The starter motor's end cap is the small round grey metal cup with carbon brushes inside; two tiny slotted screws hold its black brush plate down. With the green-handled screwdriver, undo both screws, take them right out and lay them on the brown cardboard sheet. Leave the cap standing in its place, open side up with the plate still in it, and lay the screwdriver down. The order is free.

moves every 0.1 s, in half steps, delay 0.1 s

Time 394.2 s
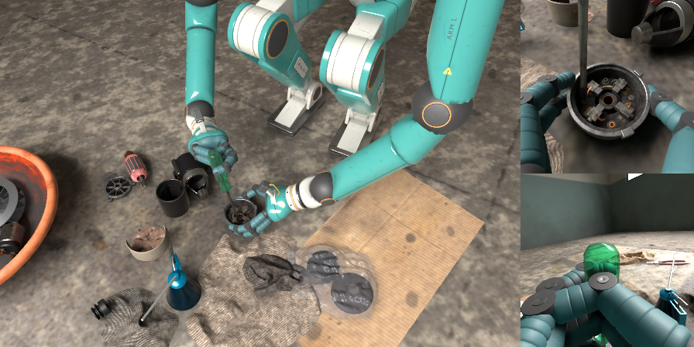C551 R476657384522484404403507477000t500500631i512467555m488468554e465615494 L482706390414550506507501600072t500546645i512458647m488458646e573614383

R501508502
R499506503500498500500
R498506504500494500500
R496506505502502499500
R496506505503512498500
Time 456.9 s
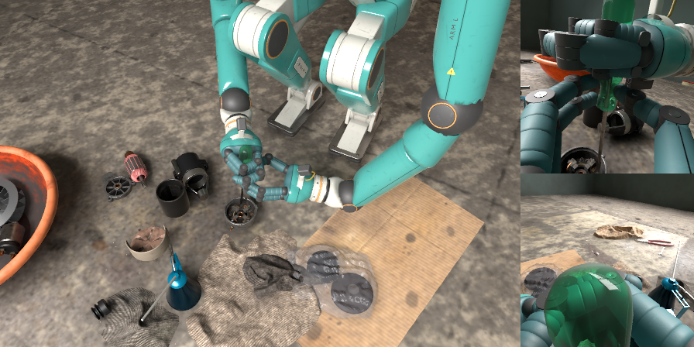C551 R490661375514513402402488484000t500519608i512468558m488469558e475615496 L489671394403482515517485597014t500515643i512485645m488484645e575614382

R502504499 L500504500
hold
Lm500523489
R500500500
hold
R506502501500494500500 L501502502500494500500
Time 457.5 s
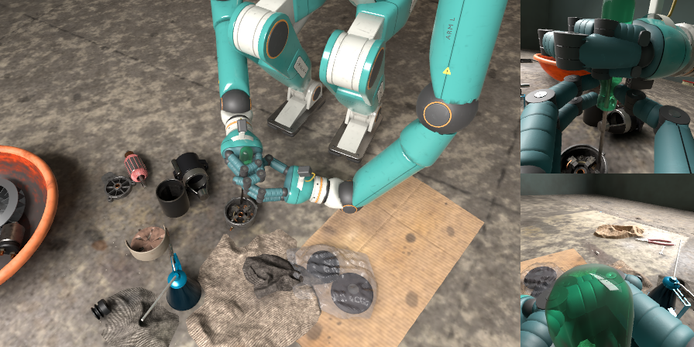C551 R490661375514513402402488484000t500519608i512468558m488469558e475615496 L489672394403482515517485597014t500515643i512485645m488484645e575614382

R508502502500488500500 L502502503500488500500
R506502501 L501502502500490500500
R503502501 L501502502
L500502500t500476489
hold
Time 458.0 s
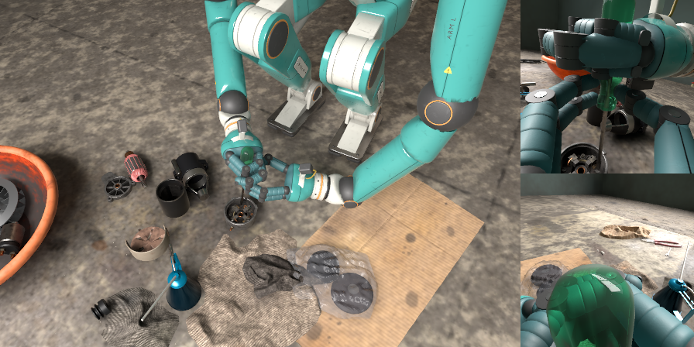C551 R492662375519513403403488479000t500519608i512468558m488469558e472615495 L489672395402482509511485598014t500515644i512485645m488484645e576614385

hold
hold
hold
R502500499500498500500 L502500499
R503500498 L502500499500498500500
R503502498500498500500 L502502499
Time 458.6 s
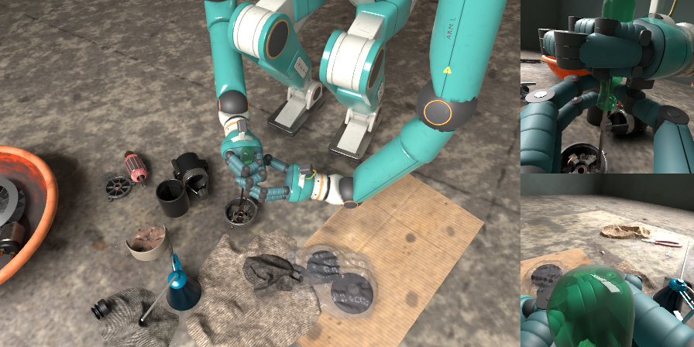C551 R492662375520513403403488478000t500519608i512468558m488469558e471615495 L489672394402482509511485598014t500515644i512485645m488484645e576615385

R501502497500502500500 L502502499500502500500
R496504498500504500500 L501502497500504500500
R499504498
R502502499500498500500 L500504500500498500500
hold
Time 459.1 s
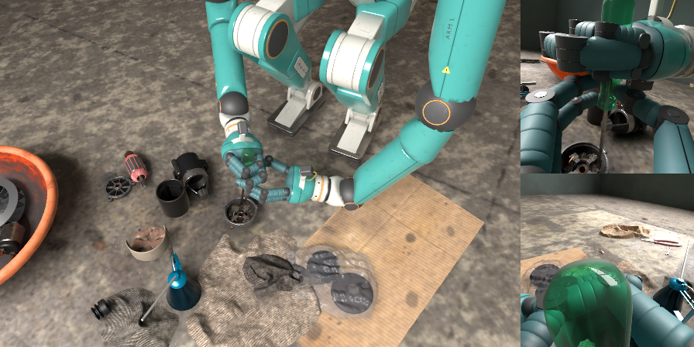C551 R492663375519513403403488479000t500519608i512468558m488469558e472616494 L489672394402481509512485598014t500515644i512485645m488484645e575615385

hold
R500500500
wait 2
R499498506499498498500 L499502506498498497500
R496496509497496495500 L495500508495496496500
R489494509493502493500 L493500507493502493500
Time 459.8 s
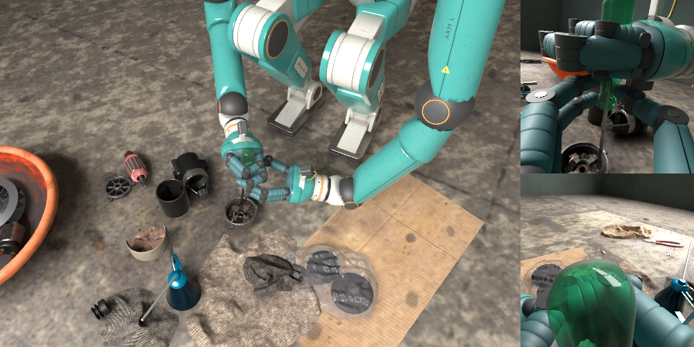C551 R492662375521512403403489478000t500519608i512468558m488469558e470615495 L489672395402482508510486598014t500516644i512485645m488484645e576615385

R483494506493508493500 L490500506494508490500
R486494511493502493500 L490500511492502491500t500476487i500519491m500523488
R491494515492494491500 L491500513492494491500
R490494514492496491500 L493500511492496491500e514496491
R488496510493502493500 L494502509493502493500e508494486
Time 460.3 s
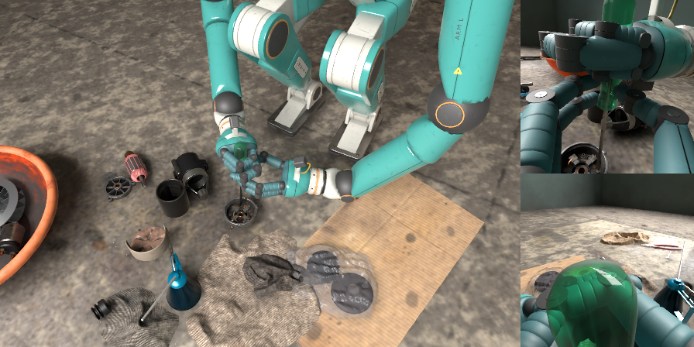C551 R489661379522504402403495478000t500519608i512468558m488469558e468615496 L486672397401490508509491599014t500516644i512486645m488484645e580613382

R490498506 L496502505e504496491
L499502503
L501502502499500498500
hold
hold
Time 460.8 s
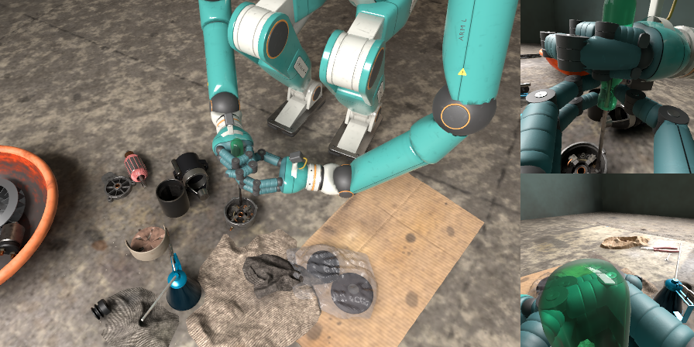C551 R487660380521501402402496479000t500519608i512468558m488469558e468615497 L485672398401493510510494599014t500516644i512486645m488484645e581613380

R510502494504498502500 L507502496504498502500
R516504488508496505500 L512502493508496505500
R512504485507502507500 L511504491506502506500
R507504489504508507500 L508502490505508504500
R507502493504500502500 L506502494504502502500
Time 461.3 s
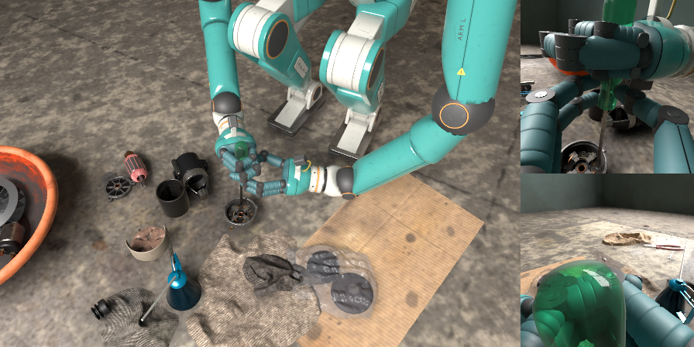C551 R489661377520506402402494480000t500519608i512468558m488469558e471615496 L487672396401489510511490599014t500516644i512486645m488485645e580613380

R506502498503492501500 L503504501503492501500
R503502501500496500500 L501502502500494500500
R500502500500502500500 L500502500500502500500
L500502500500504500500
R497500499500502500500
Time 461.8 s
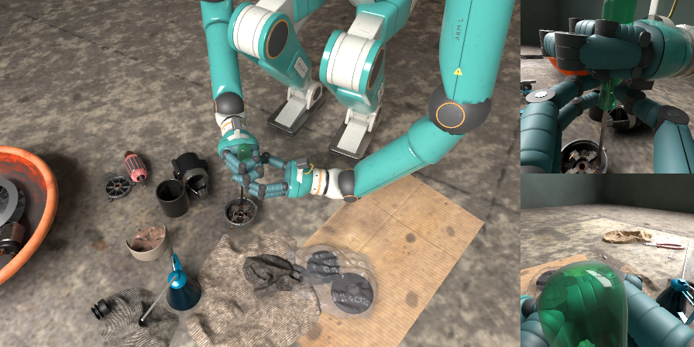C551 R490661377521507402403493479000t500519608i512468558m488469558e469615495 L488672396401488509510488599013t500516644i512486645m488485645e579613382

hold
R500500500
hold
R495498503499500498500e506500501 L497500502496500498500
R493496507495500496500 L494500506494500494500
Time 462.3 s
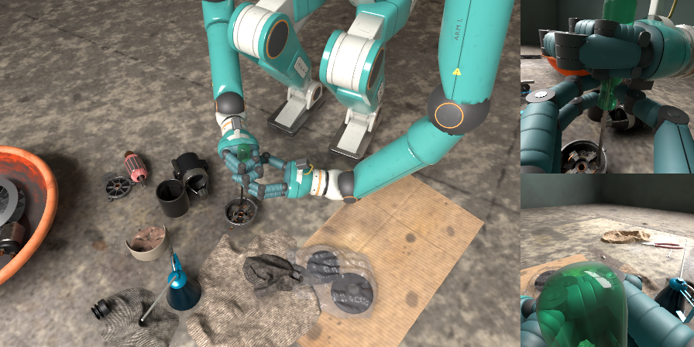C551 R489661377520506402402494479000t500519608i512468558m488469558e470615496 L487672396401489509510490599013t500516644i512486645m488485645e579613381

R492496510494500494500 L493500507494500494500
R489496509494500494500 L493500507495500496500
R490498506495500496500 L493500507495500496500
R493498504
L498502501
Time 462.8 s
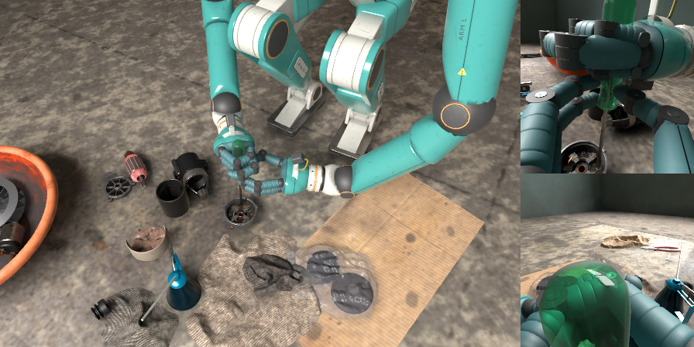C551 R487660379520502402402496479000t500519608i512468558m488469558e469615496 L486672398401492510510493599013t500516644i512486645m488485645e581613381

L498502501499500498500
Li500518492
hold
Lt500481491i500514495m500518492
Lt500493498i500505499m500506498
Lt500501500i500499500m500499500
Lt500502500i500498500m500498500
Lt500503500i500497500m500497500
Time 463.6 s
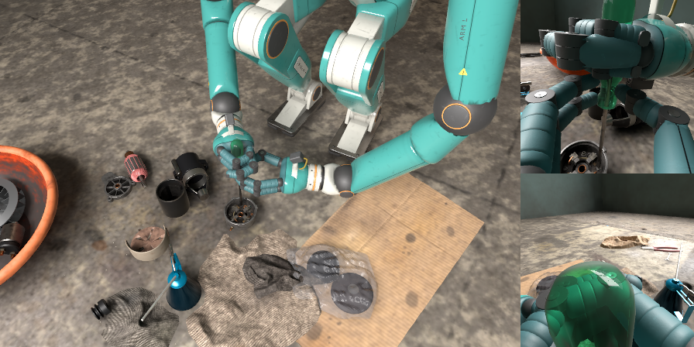C551 R487660379521502402402496479000t500519608i512468558m488469558e469615497 L486672398401493510510494599018t500518645i512483646m488482645e581613380

Lt500504500i500496500m500497500
Lt500513500i500487500m500486500
Lt500519501i500481501m500481501
Lm500485501
Li500490500
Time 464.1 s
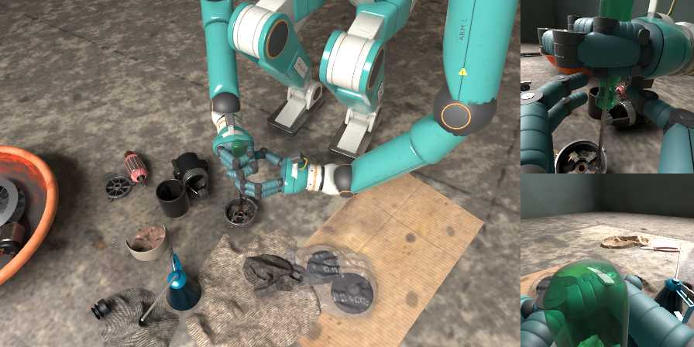C551 R487660379520501402402496480000t500519608i512468558m488469558e469615496 L486672398401493510510494599053t500535646i512466647m488465646e581613381

Lt500504500m500497500
hold
Lm500499500
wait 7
L502500499
L507500500
L516502499
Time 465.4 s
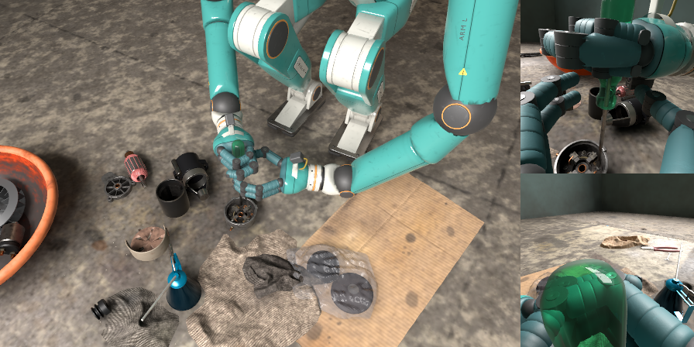C551 R487660379520502402402496480000t500519608i512468558m488469558e469615497 L486672398401493510510494599060t500539646i512462646m488463646e582613380

L525504498
L531506497
L534506497
L533506496
L527504497
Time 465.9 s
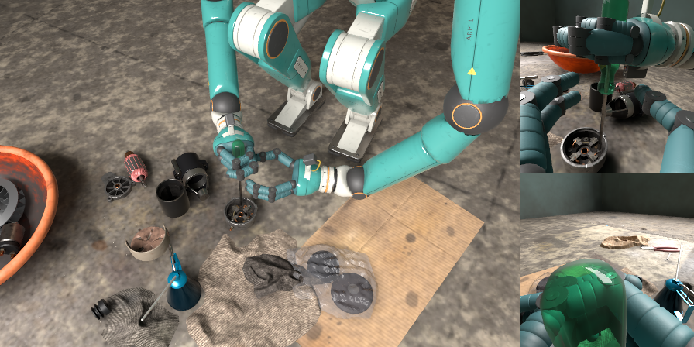C551 R487660379520502402402496480000t500519608i512468558m488469558e469615497 L494674397401493510510494599060t500539646i512462646m488463646e586612380

L518504498
L509502499
hold
hold
L498508497497502492500t500504500i500496500m500495500
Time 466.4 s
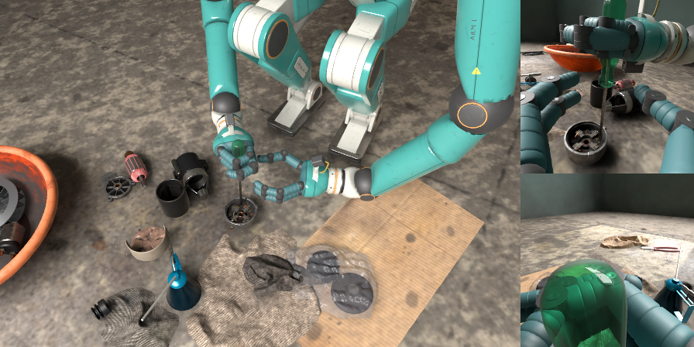C551 R487660379520502402402496480000t500519608i512468558m488469558e469615497 L497674397401493510510494599060t500539646i512462646m488463646e587612380

L495516492495504484500t500512500i500487500m500487500
L493522488493504478500t500517500i500483500m500482500
L490526488492504472500
L490528488492506469500m500493500
L490528488492506469500i500497500
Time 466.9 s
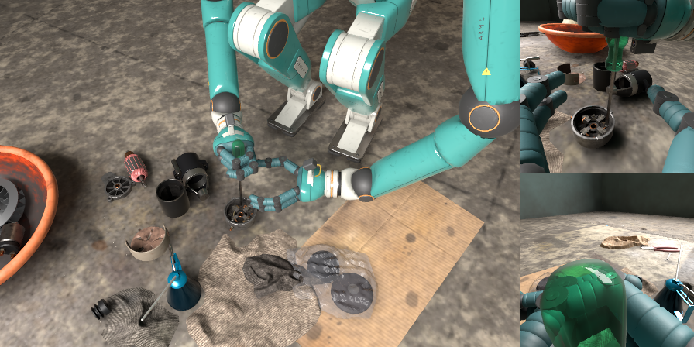C551 R487660379520502402402496480000t500519608i512468558m488469558e469615497 L495681394402515513513497599094t500556646i512445647m488445647e589608374

L490528488492506469500
L490528488492506469500
L489532486491506470500
L487536487492506472500
L486538492495504477500
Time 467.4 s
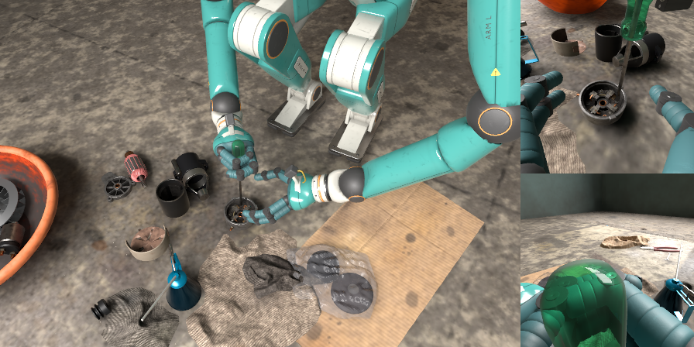C551 R487660379520502402402496480000t500519608i512468558m488469558e469615497 L492690391411543517518500598096t500557646i512444647m488444647e588606369

L485540495495504482500
L489538498
L490534499498500497500
L492530503
L491524501
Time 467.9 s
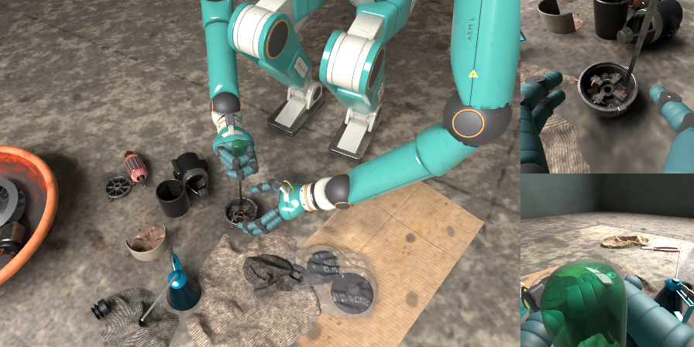C551 R487660379520502402402496480000t500519608i512468558m488469558e469615497 L489701390415550517520501598096t500557646i512444647m488444647e579609371

L496514500
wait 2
L500500500
hold
L496504500
L489506502
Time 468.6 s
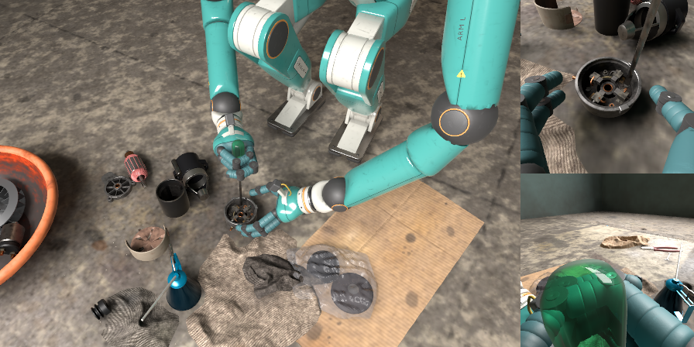C551 R487660379520502402402496480000t500519608i512468558m488469558e469615497 L489702390415550517520501598096t500557646i512444647m488444647e576609372

L483508503
L483510503
L482510505
L481510503
L483510503
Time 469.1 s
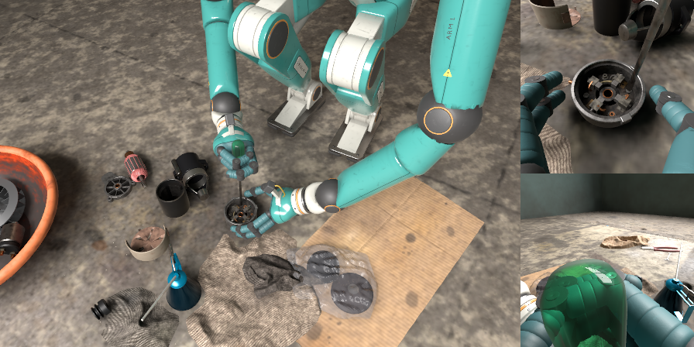C551 R487660379520502402402496480000t500519608i512468558m488469558e469615497 L484704391415550517520501598096t500557646i512444647m488444647e570611375

L488508503
hold
L497500499
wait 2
Lt500490500i500508500m500508500
Lt500486500i500512500m500511500
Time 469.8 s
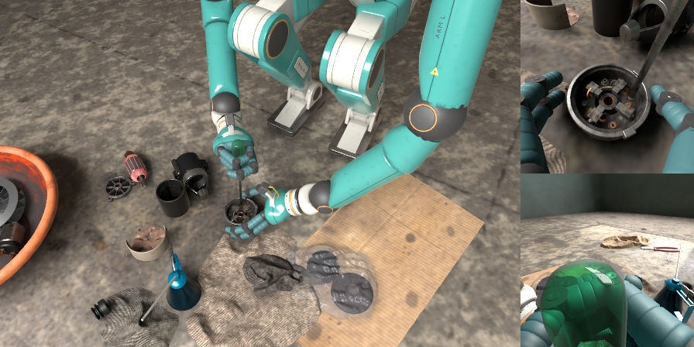C551 R487660379520502402402496480000t500519608i512468558m488469558e469615497 L482706391415550517520501598095t500556646i512444647m488444647e567611376

Li500512500m500511500
Lt500504500i500512500m500512500
Lt500503500i500504500m500503500
Lt500486499i500511499m500510499
Lt500469496i500517498m500516498
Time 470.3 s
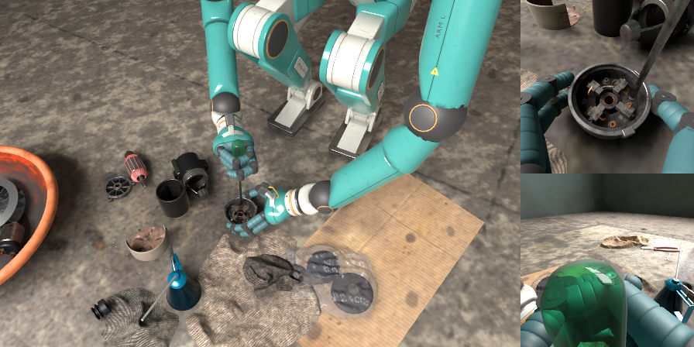C551 R487660379520502402402496480000t500519608i512468558m488469558e469615497 L482706391415550517520501598077t500551646i512458647m488456647e568611376

Lt500467494i500521497m500520497
Lt500465493i500528495m500527496
Lt500465492m500528495
L500500500
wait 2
R498506501506500498500
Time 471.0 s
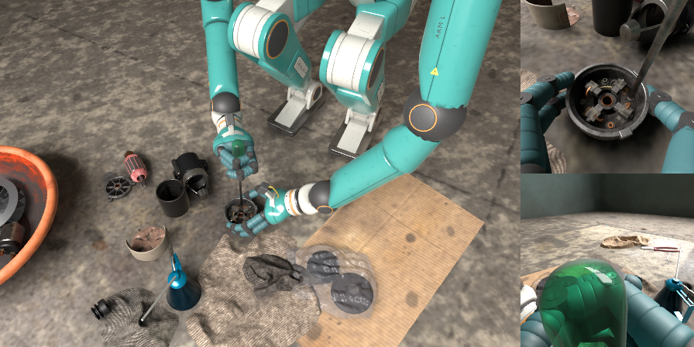C551 R487660379520502402402497480000t500519608i512468558m488469558e469615497 L482706391415550517520501598071t500545645i512457647m488456646e567611376

R495510503513502499500
R496512505517504501500
R496510505517504501500
R496512505519502500500
R496512505516502499500
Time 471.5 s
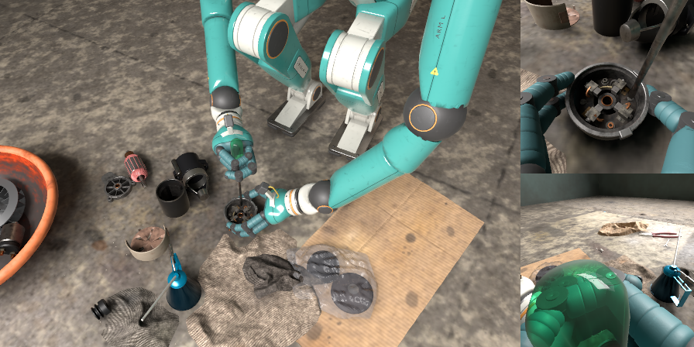C551 R486664380518517403402500482000t500519608i512468558m488469558e468614500 L482706391415550517520501598071t500545645i512457647m488456646e567611376

R497508502510502501500
hold
hold
R499500503
hold
R498502501502500499500
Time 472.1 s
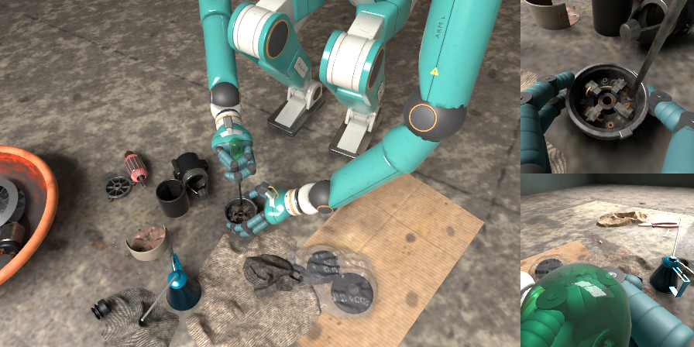C551 R486664381517520404402500482000t500519608i512468558m488469558e467614501 L482706391415550516520501598071t500545645i512457647m488456646e568611376

R498506501506500501500
R499510503508498502500
R502512506509496504500
R502514506509498504500
hold
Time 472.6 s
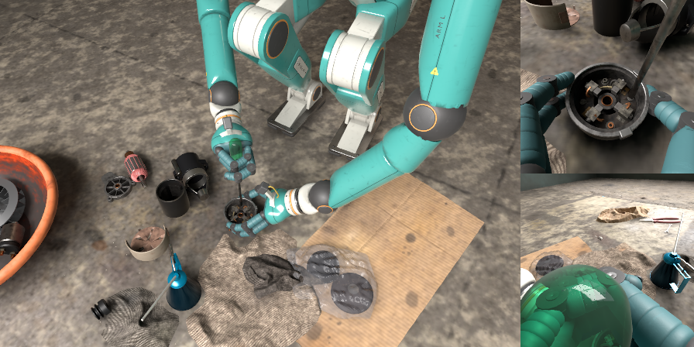C551 R486666381518526405402500482000t500519608i512468558m488469559e465614501 L482706392415550516520501598071t500545645i512457647m488456646e568611376

R499510506
R497510507503498501500
hold
hold
R500514507506498501500
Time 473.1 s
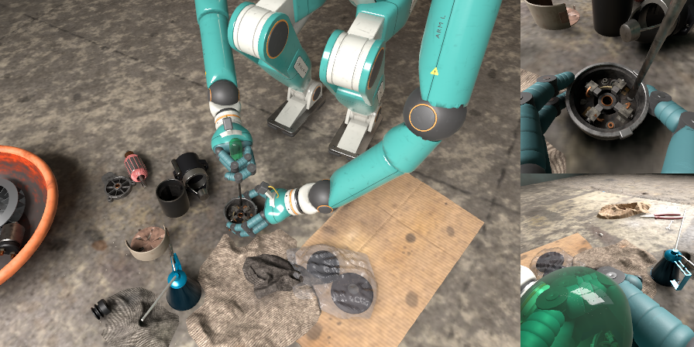C551 R486666381518526405402501481000t500519608i512468558m488469559e465613501 L482706392415550516519501598071t500545645i512458647m488456646e568611376

R498520508507496500500
R496524509509496499500
R496526512511496498500
R496524512507496500500
hold
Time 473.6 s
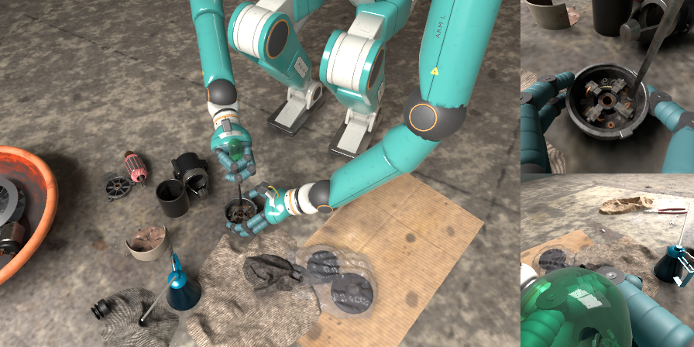C551 R486667381521531407402504480000t500519608i512468558m488469559e460613500 L482706392415550516519501598071t500545645i512458647m488457646e568611376

R499522513504498502500
hold
hold
R500526514504494500500
R501528516508492497500
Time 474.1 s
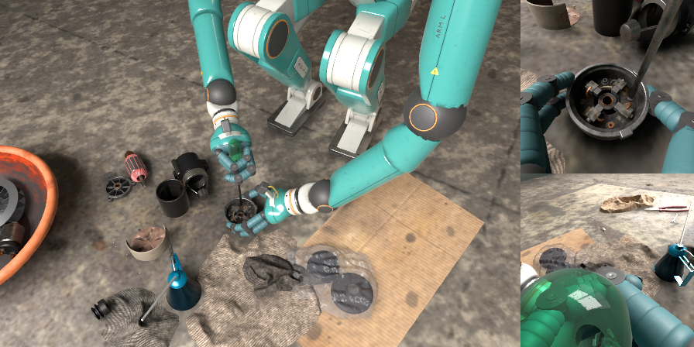C551 R486667381521531407402504479000t500519608i512468558m488469559e459613499 L482706392415550516519501598071t500545645i512458647m488457646e568611376

R500530519510490496500
R500532519510490496500
R498532520
hold
R498530520506496498500
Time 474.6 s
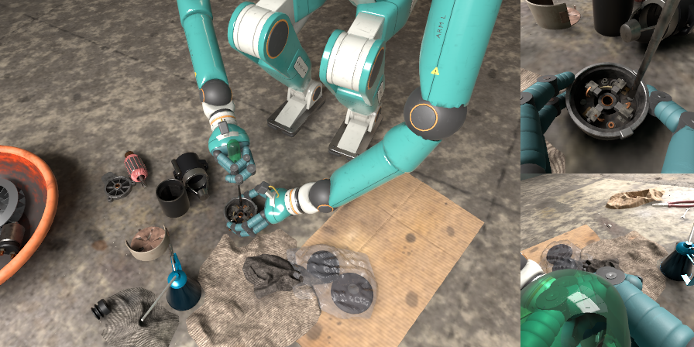C551 R487667381527533409404507474000t500519608i512468558m488469559e454613498 L482706392415550516519501598071t500545645i512458647m488457646e568611377

hold
hold
R501532521508494497500
R503532524510490496500
R503534524511488495500
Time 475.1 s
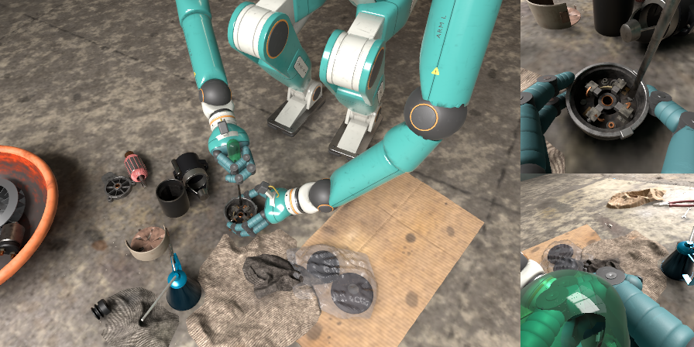C551 R487668382529534411404509472000t500519608i512468558m488469560e451612497 L482706392415550515518501598071t500546645i512458647m488457646e568612377

R502534525511488495500
R500534526
hold
hold
hold
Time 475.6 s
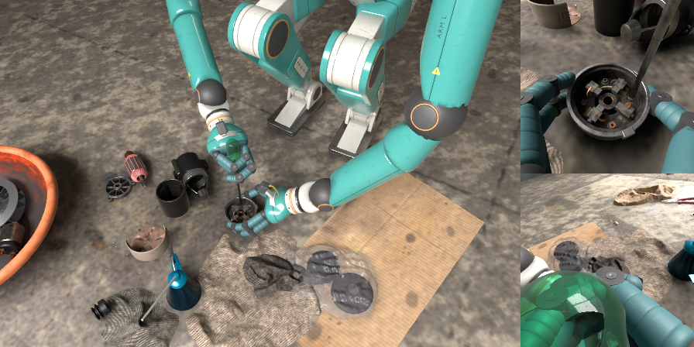C551 R487668382533534412405510469000t500519608i512468558m488469560e447611496 L482706392415551515517501598071t500546645i512459647m488457646e568612377

R503534524510492496500
R504534526511488495500
R503534527511486495500
R505534527511486495500m500500499
R503534527 L498500497500506500500
